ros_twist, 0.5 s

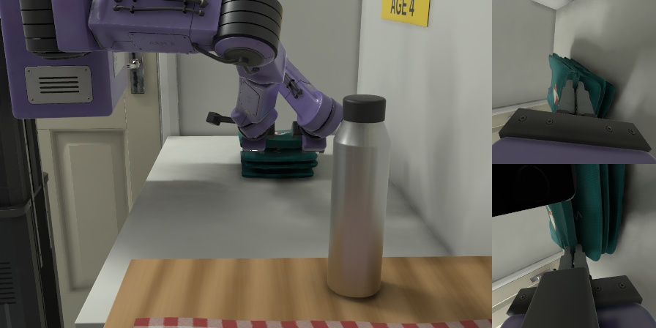R 414 122 87, 10 86 -50, -6 -49 -87, 8. L 544 108 87, 10 86 -50, -6 -50 -87, 8. Base. Camera 252 -1130 425, 11 95 -30, 99 -12 0

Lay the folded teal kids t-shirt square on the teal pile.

right_twist: {linear: {x: -0.001, y: -0.006, z: 0.012}, angular: {x: 0.00, y: 0.00, z: 0.00}}
right_gripper: {position: 0.028}
left_twist: {linear: {x: -0.002, y: -0.007, z: 0.012}, angular: {x: 0.00, y: 0.00, z: 0.00}}
left_gripper: {position: 0.028}
cmd_vel: {linear: {x: 0.000, y: 0.000}, angular: {z: 0.000}}
